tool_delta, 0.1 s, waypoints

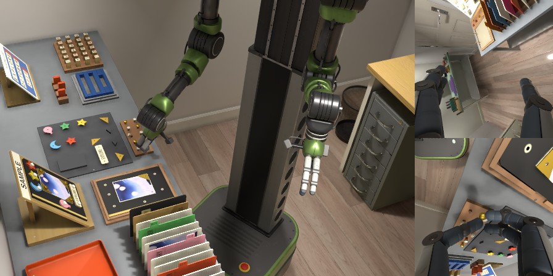R -120 1392 1445, -27 95 13, -52 -3 -85, 1, tips 0 -10 129, 12 10 131, -12 7 130. L 352 1094 998, -16 65 -74, 13 76 64, 126, tips 0 75 145, 12 -74 147, -12 -74 147. Base. Camera 1434, 5 68 73, 100 -8 0

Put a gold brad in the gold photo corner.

R535561492515503558499t500502499i500497499m500500500 L501500501499500501500 B499500500
